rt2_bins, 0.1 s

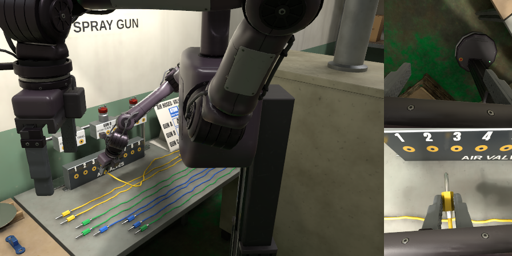R 450 -433 101, 39 -32 -86, -64 -77 -1, 16. L 331 390 605, 0 0 -100, 0 -100 0, 110. Base. Camera 170 815 846, -8 -91 -40, -100 7 3

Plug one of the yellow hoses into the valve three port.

0 132 121 121 128 128 124 255 128 128 128 128 128 128 0 128 128 128
